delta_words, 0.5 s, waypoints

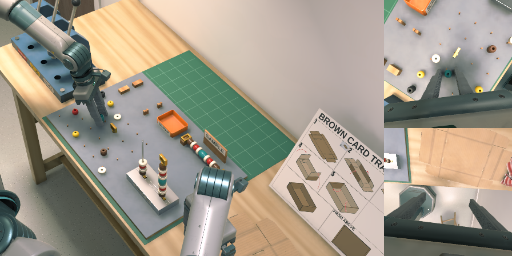R 96 1207 716, 0 100 0, 55 0 -84, 128. L -224 1446 1359, 25 97 -5, -21 0 -98, 37. Base. Camera 1480, 4 74 68, 100 -5 0

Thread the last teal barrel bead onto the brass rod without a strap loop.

R right 0 L right 0 tipaway 0 close 37 B500500500
